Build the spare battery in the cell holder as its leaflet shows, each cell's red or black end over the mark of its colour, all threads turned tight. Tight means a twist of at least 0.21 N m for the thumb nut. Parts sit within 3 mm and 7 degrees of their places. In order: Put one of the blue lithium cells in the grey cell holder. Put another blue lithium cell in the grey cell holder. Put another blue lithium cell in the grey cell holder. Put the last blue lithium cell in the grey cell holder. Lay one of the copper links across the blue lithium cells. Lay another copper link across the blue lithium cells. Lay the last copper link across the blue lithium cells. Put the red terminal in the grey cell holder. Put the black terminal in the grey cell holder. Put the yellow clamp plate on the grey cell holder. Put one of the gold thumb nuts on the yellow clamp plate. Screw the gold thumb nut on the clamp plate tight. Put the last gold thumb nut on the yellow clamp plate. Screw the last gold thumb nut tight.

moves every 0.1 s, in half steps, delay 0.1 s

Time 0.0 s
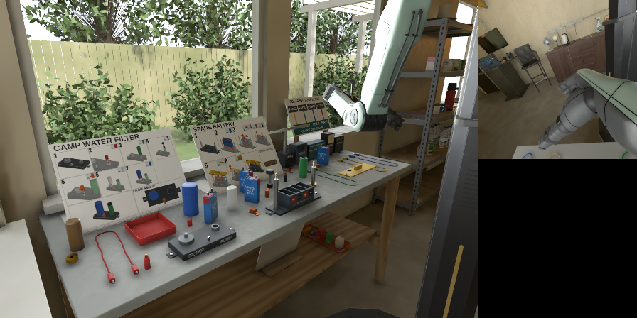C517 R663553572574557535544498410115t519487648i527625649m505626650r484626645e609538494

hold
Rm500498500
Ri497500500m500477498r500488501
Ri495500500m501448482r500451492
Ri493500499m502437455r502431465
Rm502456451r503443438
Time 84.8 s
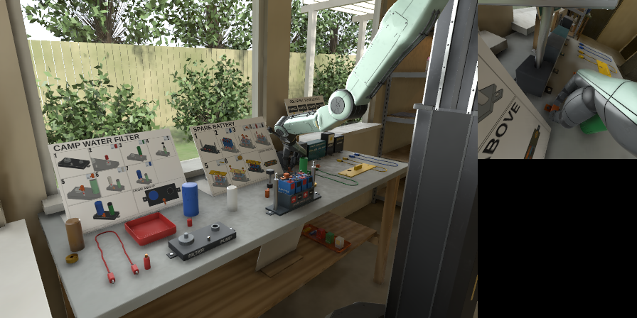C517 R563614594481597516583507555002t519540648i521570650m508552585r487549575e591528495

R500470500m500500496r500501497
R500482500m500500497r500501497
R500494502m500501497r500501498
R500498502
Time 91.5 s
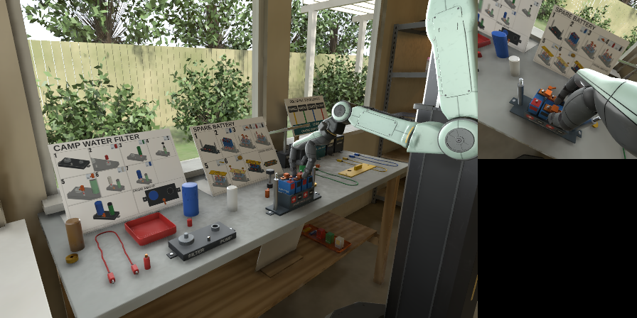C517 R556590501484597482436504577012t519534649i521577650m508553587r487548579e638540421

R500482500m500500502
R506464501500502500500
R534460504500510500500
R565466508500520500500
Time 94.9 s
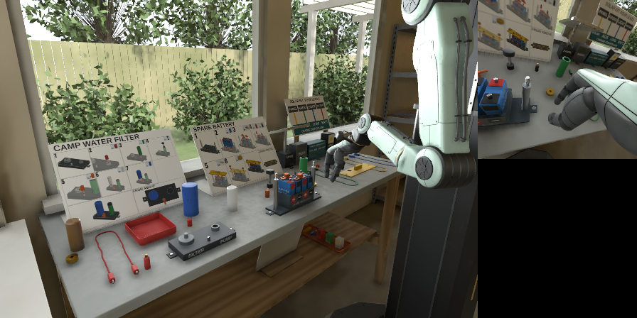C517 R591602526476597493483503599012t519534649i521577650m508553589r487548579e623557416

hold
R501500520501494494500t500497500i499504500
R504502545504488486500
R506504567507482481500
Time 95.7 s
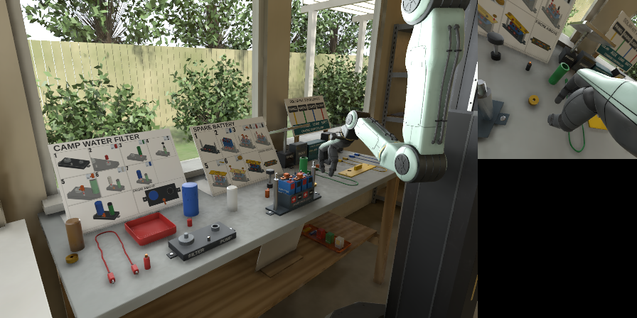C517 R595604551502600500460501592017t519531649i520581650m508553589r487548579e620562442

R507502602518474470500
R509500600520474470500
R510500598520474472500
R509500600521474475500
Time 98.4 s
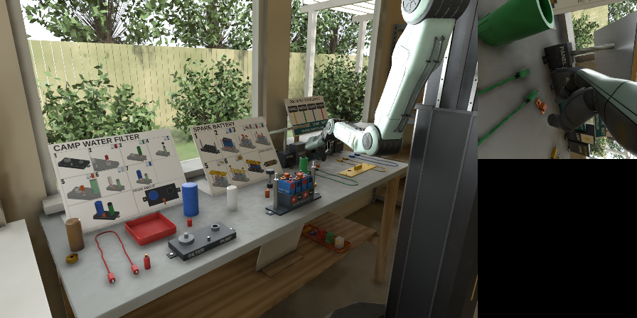C517 R602608610538579549421500561017t519531649i520581650m508553589r487548579e616556481

R500540500
R500532500
R500518498
hold
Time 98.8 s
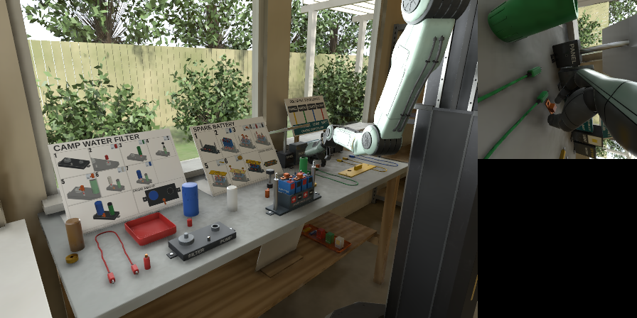C517 R602616610538579549421501561017t519531649i520581650m508553589r487548579e616555482

hold
Rt500503500
Rt500506500i500496500
Rt500506500
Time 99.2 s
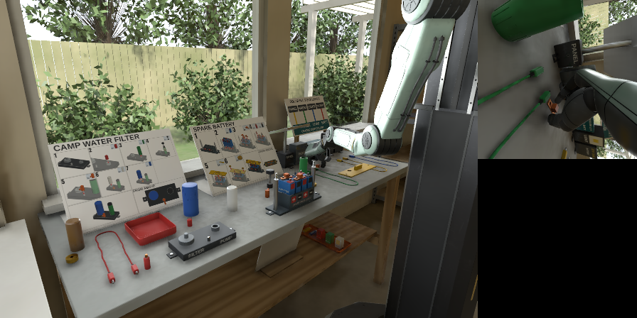C517 R602617609538579549421500561014t519534649i520581650m508553589r487548579e616555482

Rt500505500
Rt500504500i500496500
Rt500504500i500496500
Rt500504500i500495500
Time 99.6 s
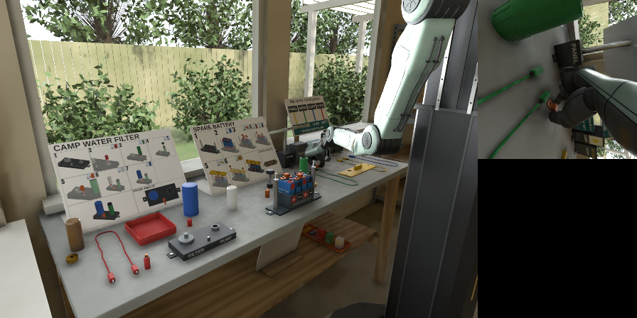C517 R602617609538579549421500561007t519539649i521577650m508553589r487548579e616555482

Rt500505500i501495500
Rt500505500i501495500
R500502500t500502499i500497499
Rt501506498i501492498m500499498r500500499
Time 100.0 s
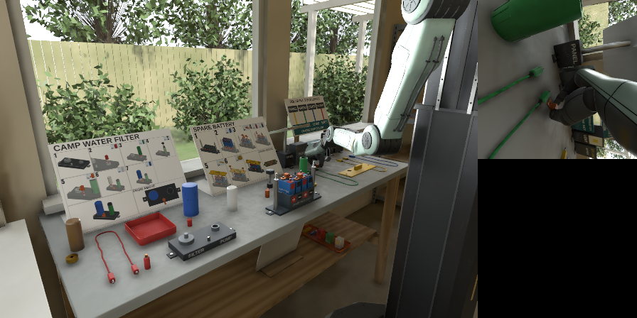C517 R602617609538579549421500561002t519542649i521575651m508553589r487548579e616555482

Rt501511496i502488496m500499496r500500496
R500500500t501512496i502487496
R500486500t501512496i502486496m500500496r500500496
R500472500t501510497i502489497m500500496r500500497
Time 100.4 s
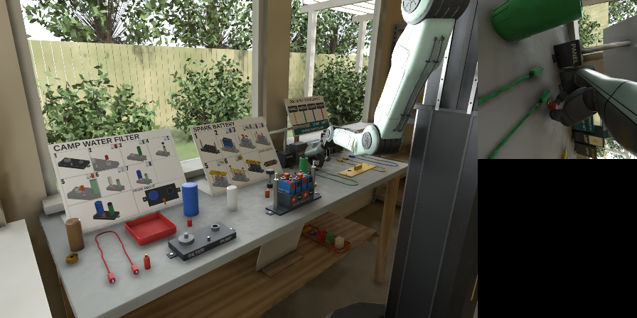C517 R602616609538579549421500561000t519543648i521573650m508552586r487548576e616555482

R500466500t501506498i501493498m500500496r500500497
R500472500t501505499i501494499m500500496r500501497
R500482500i501494498m500500496r500501497
R500492500m500501497r500501498
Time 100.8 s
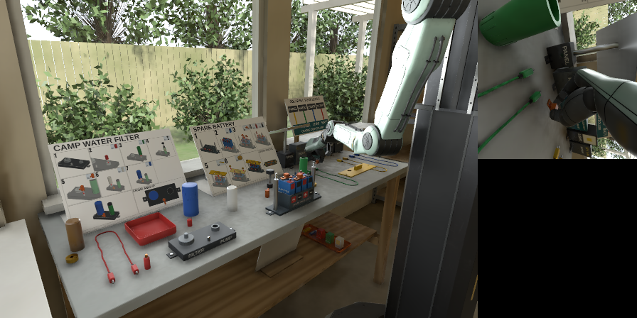C517 R602610609538579549421500561001t519542649i521573651m508552580r487549572e616556481

Rr500501499
hold
hold
R497480492
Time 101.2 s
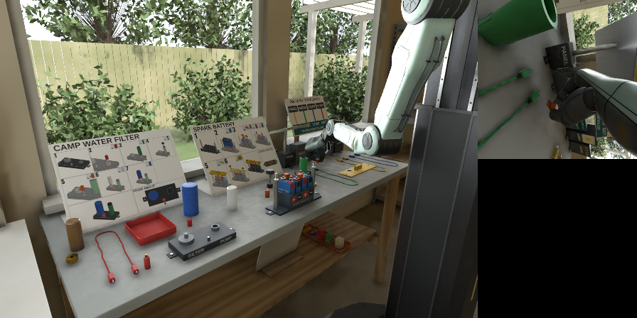C517 R602609609538579549421500561002t519542649i521573650m508553578r487550570e616556481

R491460479500502500500
R481450459500504500500t501507498
R471446442500506500500t502509497i501493498r500501499
R465448427500506500500t502510497i501491498m500500499r500501498
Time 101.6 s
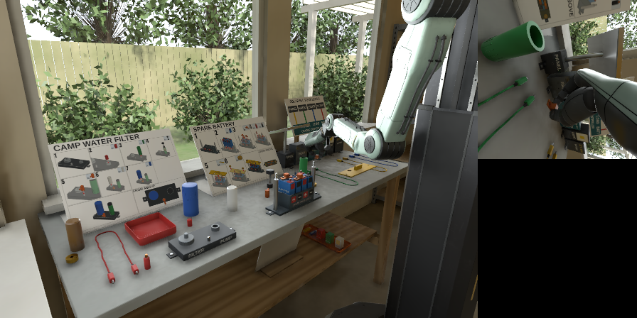C517 R599601603538579548422500562002t519542649i521573650m508553578r487550570e616557476

R460454420500506500500t501511497i501490497m500500498
R458460416500508500500t501511497i501488497
R459462414500508502500t502513496i502487496m500501499
R459466412500508500500
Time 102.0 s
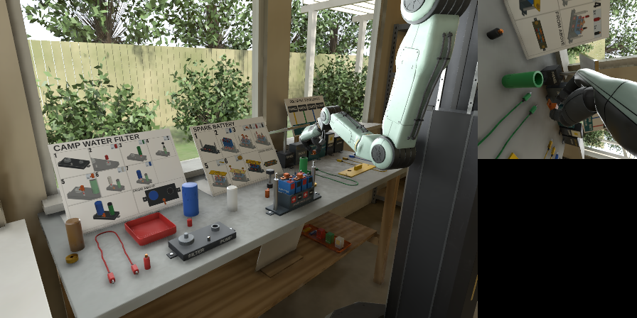C517 R589589582540579546425499567001t520543649i521573650m509554576r487551568e616561458

R457470410500508500500r500501499
R457472410500508500500
R457476410500508500500
R455480410498508500500
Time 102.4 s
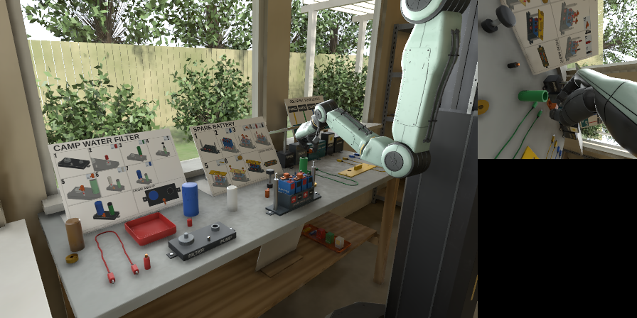C517 R581584564543578545429498570001t520543649i521573650m509554576r486552567e618562449

R455482408498508500500
R455484408500508500500
R455488408500508502500
R455492408498508502500
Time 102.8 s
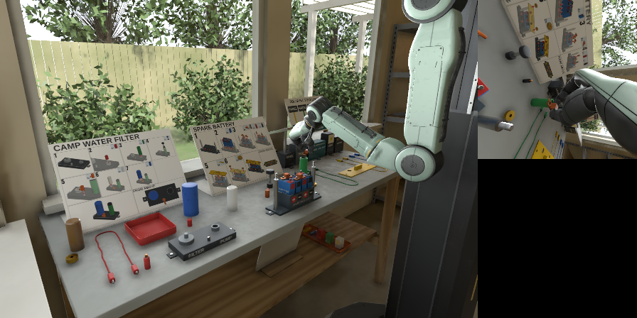C517 R570579541545578543434497575001t520543649i521573650m509554576r487552567e625561441

R457494410498506500500
R457500412498506500500
R457506412498508500500
R462514419498508500500
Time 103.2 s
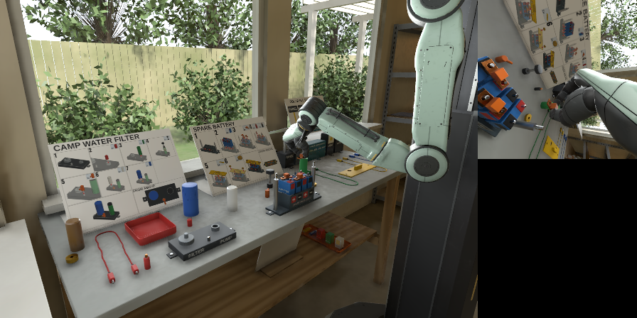C517 R562579524547578541437497578001t520543649i521573650m509554576r487552567e628561442

R468522431498506500500
R479530459
R492532485
R498522498
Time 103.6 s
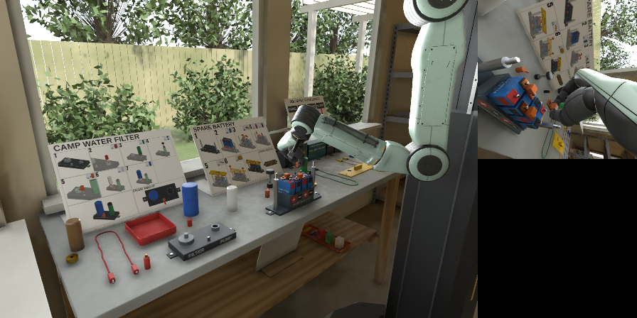C517 R556584511548578539440497580001t520543649i521573650m509554576r487552567e629561444

R500510500t501509497i501491497m500500499
Rt501505498i501494498
Rm500499501r500499501
Rt501506499m500499502r500499502
